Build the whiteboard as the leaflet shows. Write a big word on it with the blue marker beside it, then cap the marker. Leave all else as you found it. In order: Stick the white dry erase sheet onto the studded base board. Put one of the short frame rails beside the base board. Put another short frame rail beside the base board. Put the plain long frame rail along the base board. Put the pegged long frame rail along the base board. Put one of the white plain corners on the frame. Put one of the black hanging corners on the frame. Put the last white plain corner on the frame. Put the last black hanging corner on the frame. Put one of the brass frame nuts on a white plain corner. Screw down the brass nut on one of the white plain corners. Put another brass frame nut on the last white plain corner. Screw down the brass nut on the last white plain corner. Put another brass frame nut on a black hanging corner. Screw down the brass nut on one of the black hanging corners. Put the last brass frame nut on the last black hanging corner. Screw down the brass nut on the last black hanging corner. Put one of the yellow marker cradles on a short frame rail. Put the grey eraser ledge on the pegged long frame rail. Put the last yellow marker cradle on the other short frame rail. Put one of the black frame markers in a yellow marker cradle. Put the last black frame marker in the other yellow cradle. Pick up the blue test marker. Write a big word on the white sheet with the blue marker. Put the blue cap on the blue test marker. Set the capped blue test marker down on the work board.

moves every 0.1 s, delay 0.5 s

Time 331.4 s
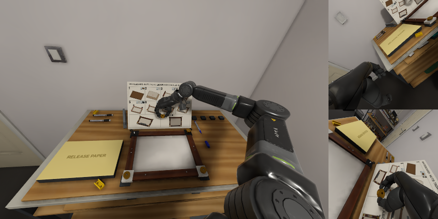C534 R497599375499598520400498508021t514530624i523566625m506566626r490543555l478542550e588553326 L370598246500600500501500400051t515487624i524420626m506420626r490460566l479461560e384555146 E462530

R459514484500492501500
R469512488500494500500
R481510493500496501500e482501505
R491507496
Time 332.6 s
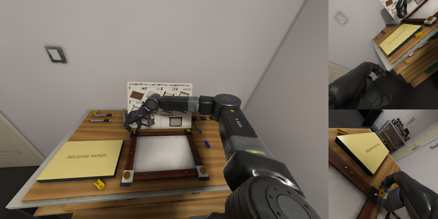C534 R461613362494598519401497485021t514530624i523566625m506566626r490543555l478542550e561555338 L370598246500600500501500400051t515487624i524420626m506420626r490460566l479461560e384555146 E462530

hold
hold
hold
R501500500
R501501500
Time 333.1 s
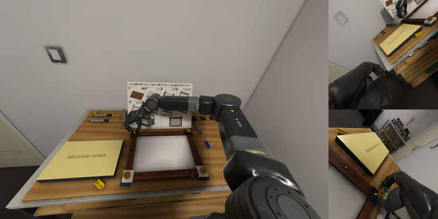C534 R461613362494598519401497485021t514530624i523566625m506565625r490543555l478542550e561555338 L370598246500600500501500400051t515487624i524420626m506420626r490460566l479461560e385555146 E462530

R501502499
R501502499
R501503499
R501503500
R501503500
R501502500
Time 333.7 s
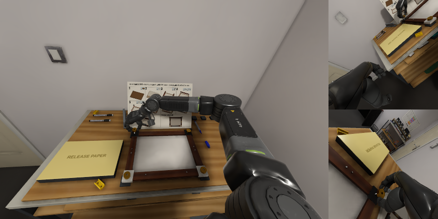C534 R462614362494598519401497485021t514530624i523566625m506565625r490543555l478542550e562555338 L370598246500600500501500400051t515487624i524420626m506420626r490460566l479461560e385555146 E462530

hold
hold
Rt502510498m500495499
hold
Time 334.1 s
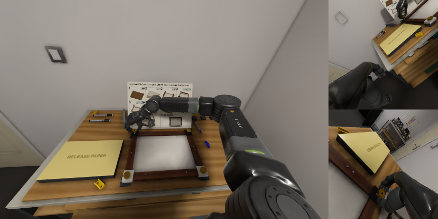C534 R462615362494598519401497485021t514530624i523566625m506565625r490543555l478542550e562556338 L370598246500600500501500400051t515487624i524420626m506420626r490460566l479461560e385555146 E462530

hold
R501501499t502519493i499491497m499490496r500500501l500500501
R501502499t502523492i499489497m499488495
R501503499
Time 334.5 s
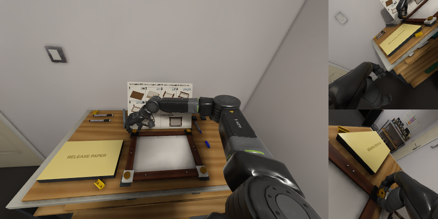C534 R462616362494598519401497485021t515530624i523566625m506565625r490543555l478542550e562556338 L370598246500600500501500400051t515487624i524420626m506420626r490460566l479461560e385555146 E462530

R501503500t501518494i499491497m500490496
Rt500506498i499497499m500497499
Rt500499500i500501500m500501500
Rt500498500i500502500m500501500
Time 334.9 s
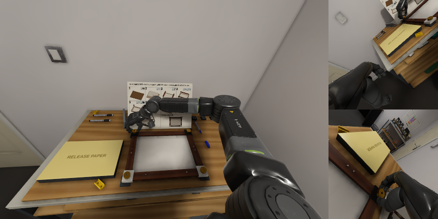C534 R462616362494598519401497485020t516530624i524566625m506565625r490543556l478542551e562556338 L370598246500600500501500400051t515487624i524420626m506420626r490460566l479461560e385555146 E462530

Rt500498500i500502500m500502500
Rt500498500i500502500m500502500
Rt500498500i500502500m500502500
hold
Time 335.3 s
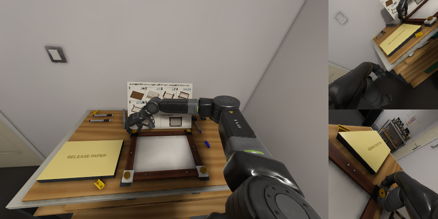C534 R461617362494598519401497485021t515530624i524566625m506566625r490543557l478542551e561557338 L370598246500600500501500400051t515487624i524420626m506420626r490460566l479461560e385555146 E462530

R501498500499500500500t500497500r500499502l500500501
R500499500497500499500l501497503
R500499500494500498500r500497504l500499503
R500499502491500498500t500498500r500497504l501498505
R500499502489500497500r500499506l501499504
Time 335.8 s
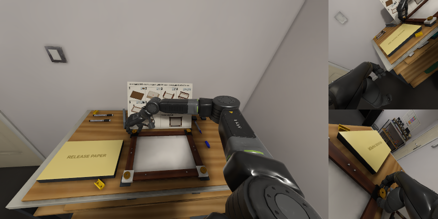C534 R462618362494598519401497485026t515527624i524569625m506569625r490543557l478542551e561557338 L370598246500600500501500400051t515487624i524420626m506420626r490460566l479461560e385555146 E462530

R500500501490500497500l501499504
R500500501492500498500r500501503
R498500500r500500502
R495500497l500500501
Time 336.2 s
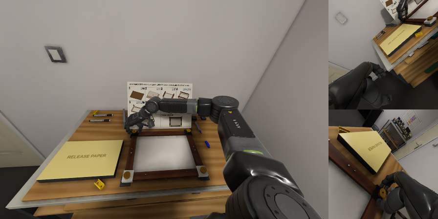C534 R462618362496599515401498485029t515525624i524570625m506569625r490541559l478540554e560557338 L370598246500600500501500400051t515487624i524420626m506420626r490460566l479461560e384555146 E462530

R493499490500500500500
R491499484
R486499485e490496502
R481499492t501504500
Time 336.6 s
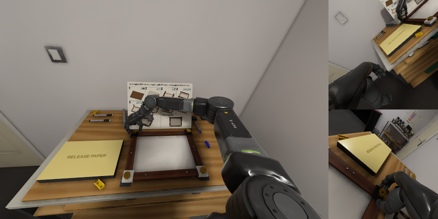C534 R461618362499600500401499485030t515524624i524570625m506569625r490540565l479539559e556559339 L370598246500600500501500400051t515487624i524420626m506420626r490460566l479461560e385555146 E462530

R480499504
R484499514t499508500
R494499521t496507500
R505500523t492504500
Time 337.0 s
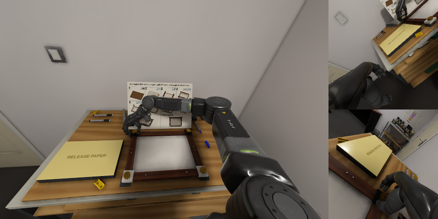C534 R458618358500600500401500485035t514520624i524570625m506569625r490540566l479539559e553558340 L370598246500600500501500400051t515487624i524420626m506420626r490460566l479461560e384555146 E462530

R517501518t491499500m501500500
R524501510t493494500
R524501497t496490501
R519500486t500488502e520495498
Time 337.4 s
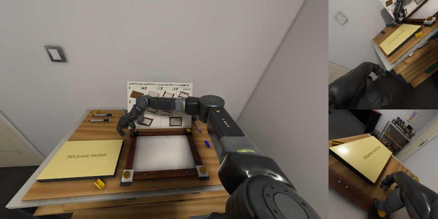C534 R451618359500600499401500485031t521524624i524570625m506569625r490540566l479539559e547559341 L370598246500600500501500400051t515487624i524420626m506420626r490460566l479461560e385555147 E462530

R509500479t503490502
R497499478t506494501
R487499485t505498500
R481499493t504501500
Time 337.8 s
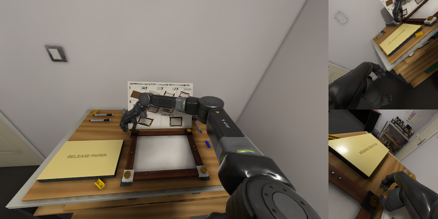C534 R457618365499600500401499485023t510532623i524570625m507569625r490540566l479539559e552560340 L371598246500600500501500400051t515487624i524420626m506420626r490460566l479461560e385555146 E462530

R481499505t503504499
R485499514t501506499
R495499521t497507499
R506500524t492506499
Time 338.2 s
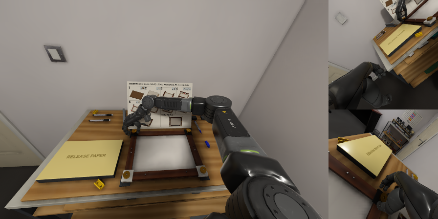C534 R458618357499600500401499485036t512519625i524570625m507569625r490540566l479539559e553558340 L370598246500600500501500400051t515487624i524420626m506420626r490460566l479461560e384555146 E462530

R517501519t490500500
R525502510t490494501e516498499
R526502497t494490502
R521501486t499488503
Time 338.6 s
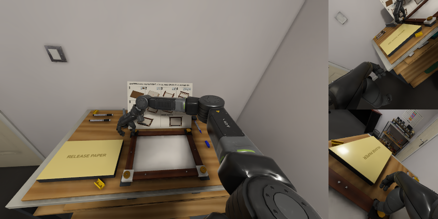C534 R451618358500600499401500485035t523520624i524570625m507569625r490540566l479539559e547559340 L370598246500600500501500400051t515487624i524420626m506420626r490460566l479461560e385555146 E462530

R509500479t502490502
R497499478t505495501
R487499485t504498501
R481499494t504501500
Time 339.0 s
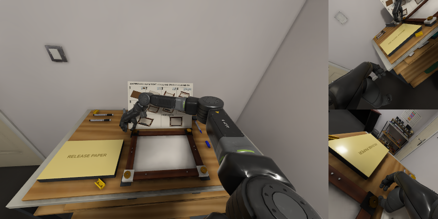C534 R455618365499600500401499485021t512533622i524570625m507569625r490540566l479539559e549559340 L371598246500600500501500400051t515487624i524420626m506420626r490460566l479461560e385555146 E462530

R481499505t503505500
R485499514t501507499
R494499521t497508499
R505500524t492507499
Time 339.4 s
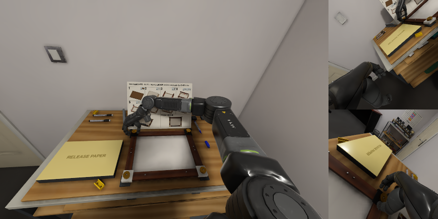C534 R458618358499600500401499485035t511519625i524570625m507569625r490540566l479539559e554559340 L370598246500600500501500400051t515487624i524420626m506420626r490460566l479461560e384555146 E462530

R517501519t490501500e507499500
R525502510t490496500
R526502497t493491501
R521501486t498487502
